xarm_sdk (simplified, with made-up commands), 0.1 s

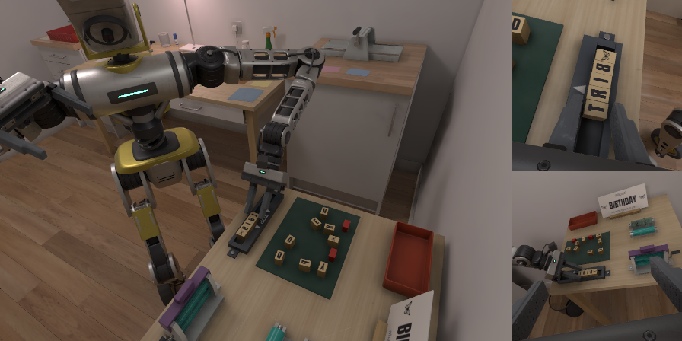R 330 -123 361, 53 71 -46, 74 -66 -15, 110. L 386 197 36, 41 -52 -75, -79 -61 0, 31. Base. Camera 885 39 605, -73 25 -64, 39 92 -8
right.set_servo_cartesian([330.2, -122.5, 361.4, -161.7, -60.7, 32.3])
right.set_gripper_position(850)
left.set_servo_cartesian([385.9, 197.4, 36.1, 179.8, -41.5, -52.0])
left.set_gripper_position(237)
base.move(0.0, 0.0, 0.0)

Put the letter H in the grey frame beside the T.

right.set_servo_cartesian([330.1, -122.6, 361.4, -161.7, -60.7, 32.3])
left.set_servo_cartesian([388.7, 202.4, 54.3, 180.1, -41.4, -54.2])
base.move(-0.2, 0.0, 0.0)
